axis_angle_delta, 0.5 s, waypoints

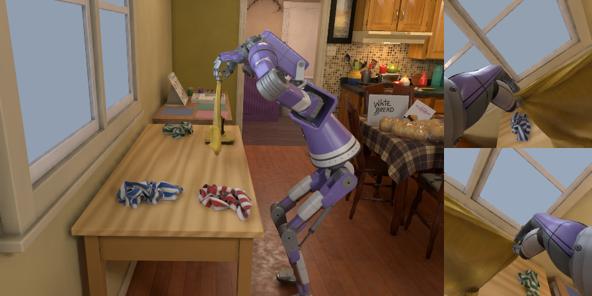R 467 -141 1251, 37 0 -93, 93 0 37, 0, tips 17 42 122, 21 58 125, 4 57 125, -13 52 121. L 468 133 1253, 37 0 -93, -93 0 -37, 1, tips 15 -40 123, 20 -56 125, 4 -56 125, -12 -51 122. Base. Camera 490 1784 1450, -2 -95 -30, -100 1 2

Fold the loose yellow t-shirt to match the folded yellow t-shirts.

right position: 0.4 -0.7 -6.6; rotation: 0.61 0.71 -0.35 0.1; gripper: 0.0; thumb: 0.0 1.0 -0.4; index: 0.0 -0.9 -0.3; middle: 0.0 -0.4 -0.2; ring: 0.0 0.0 0.0
left position: 0.4 0.7 -6.8; rotation: 0.00 -1.00 0.00 0.5; gripper: 0.0; thumb: 0.2 -1.2 -0.5; index: 0.0 0.8 -0.3; middle: 0.0 0.4 -0.2; ring: 0.0 0.0 0.0
base: 0.0 0.0 0.0
